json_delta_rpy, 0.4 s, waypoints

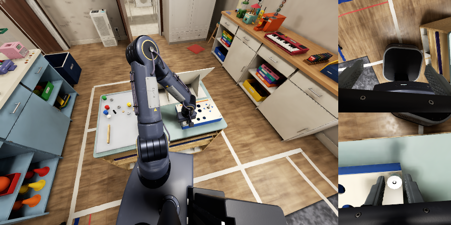R -81 -446 71, 0 0 -100, 93 36 0, 35. L 425 131 376, 0 0 -100, 0 -100 0, 110. Base. Head -83 57. Camera -20 -71 755, 7 -55 -83, -99 -12 0

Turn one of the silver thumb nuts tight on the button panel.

{"right": {"position": {"x": -0.9, "y": 0.8, "z": 1.0}, "rotation": {"roll": 0.1, "pitch": 0.0, "yaw": 51.3}}, "left": {"position": {"x": 0.0, "y": -0.2, "z": 0.1}, "rotation": {"roll": -0.1, "pitch": -0.1, "yaw": 0.0}}, "base": {"forward": 0.1, "left": 0.0, "turn_left": 0.0}, "head": {"pan": 0.1, "tilt": 0.0}}
